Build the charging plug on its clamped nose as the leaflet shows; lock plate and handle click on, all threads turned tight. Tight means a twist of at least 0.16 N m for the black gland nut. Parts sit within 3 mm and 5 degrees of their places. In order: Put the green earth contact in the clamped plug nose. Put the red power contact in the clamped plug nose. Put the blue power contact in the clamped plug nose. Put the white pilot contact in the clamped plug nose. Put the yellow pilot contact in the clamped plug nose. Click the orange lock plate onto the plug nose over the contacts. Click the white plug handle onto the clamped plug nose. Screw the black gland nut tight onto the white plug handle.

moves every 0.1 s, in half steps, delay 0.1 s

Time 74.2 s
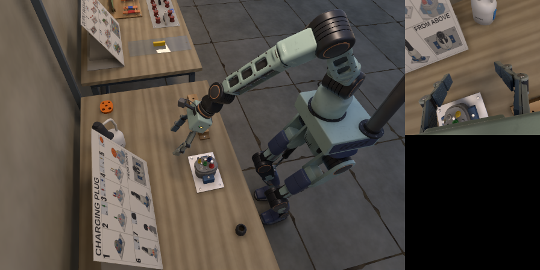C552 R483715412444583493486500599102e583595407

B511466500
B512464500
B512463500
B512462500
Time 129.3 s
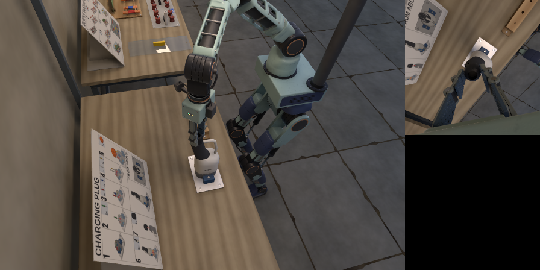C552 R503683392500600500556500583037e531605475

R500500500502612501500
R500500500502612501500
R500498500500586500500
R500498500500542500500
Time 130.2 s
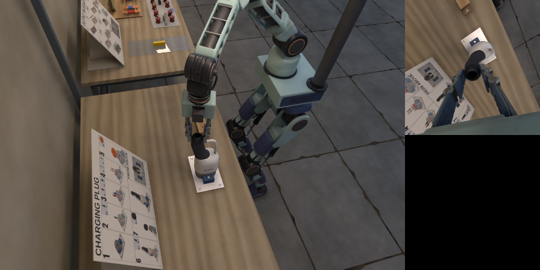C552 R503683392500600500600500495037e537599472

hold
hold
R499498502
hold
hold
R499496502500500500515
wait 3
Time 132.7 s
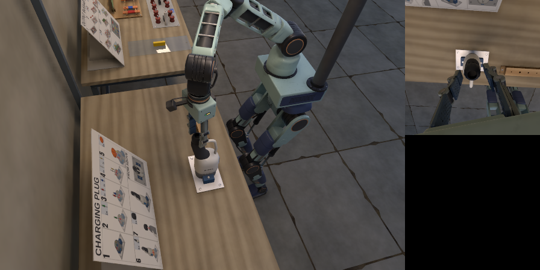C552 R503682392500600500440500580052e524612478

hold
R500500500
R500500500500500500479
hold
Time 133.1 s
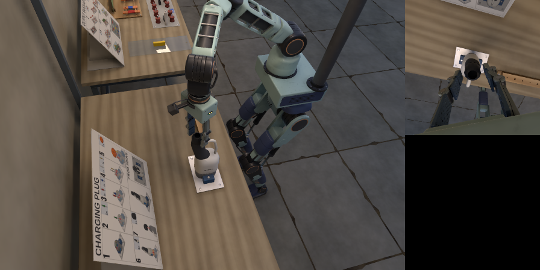C552 R503682392500600500433500574052e524613478

hold
hold
hold
hold
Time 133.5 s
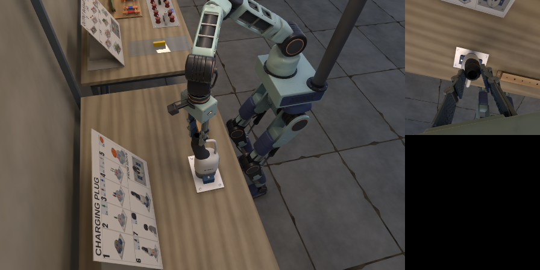C552 R503682392500600500433500574036e524613478

R500500500500522500493
R500500500500560500504
R500500500500588500500
R500500500500596500500
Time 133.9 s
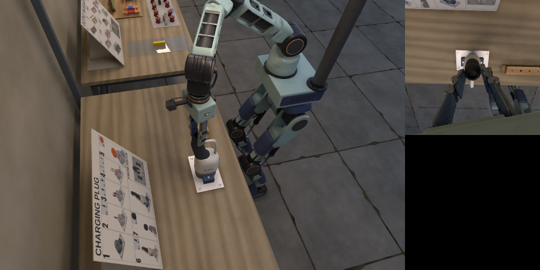C552 R503682392500600500457500590036e525611477

R500500500502598501500e515484495
R500500500502598501500
R500500500500596500500
R500500500502596501500
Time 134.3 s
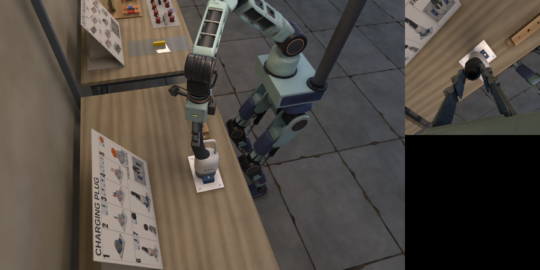C552 R503682392500600500528500596036e528607476

R500500500502578501500
R499500502502540501500
hold
hold
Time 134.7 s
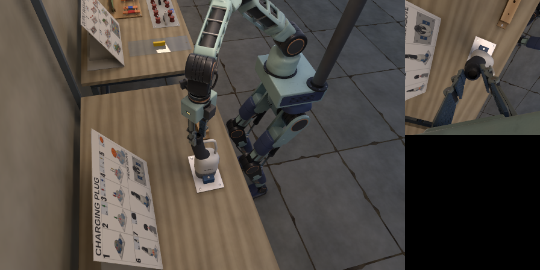C552 R503682392500600500565500576036e531604475

hold
hold
R499500502500504500527
hold
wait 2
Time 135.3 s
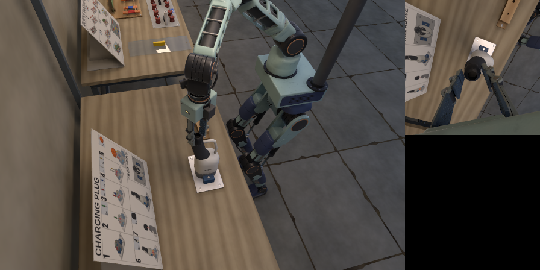C552 R503682393500600500566500575050e531604475

hold
hold
R501486498500496500500
R501460498500488500500
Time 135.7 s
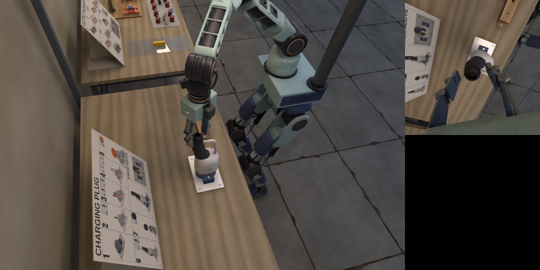C552 R503682393500600500566500575063e532604475

R500432500500480500500
R500412500500474500500
R500414500500474500500
R500430500501478498500
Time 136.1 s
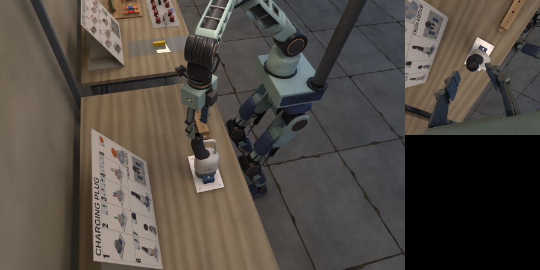C552 R503666392500600500553500585063e534601475

R500456500501486498500
R500482500
R500496500
hold
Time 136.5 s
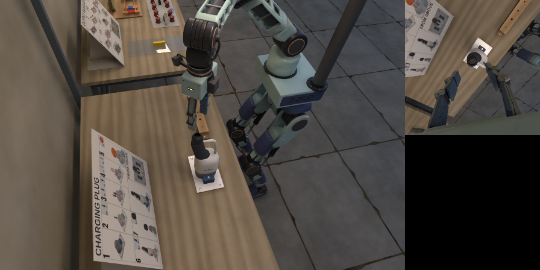C552 R503658393501600500546500589063e535600473

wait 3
R498502499
hold
R500502500
hold
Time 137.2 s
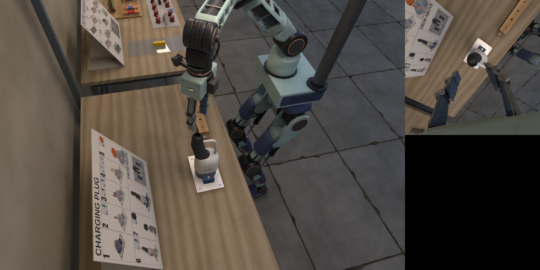C552 R503659392501600500546500589064e535601473

hold
hold
hold
hold
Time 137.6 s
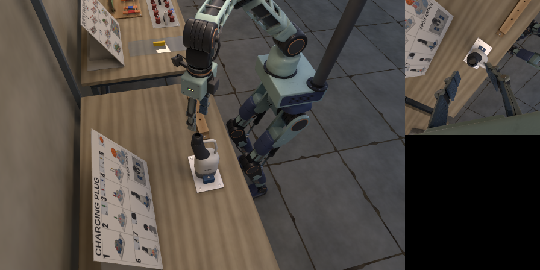C552 R503659392500600500546500589063e535601473

hold
hold
hold
hold
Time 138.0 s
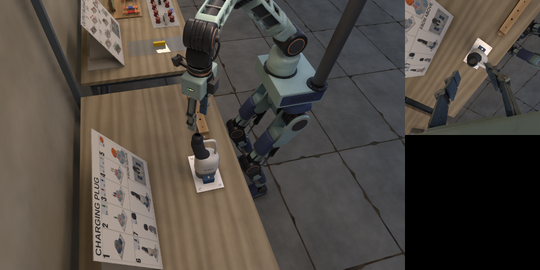C552 R503659392500600500546500589063e535601473

done
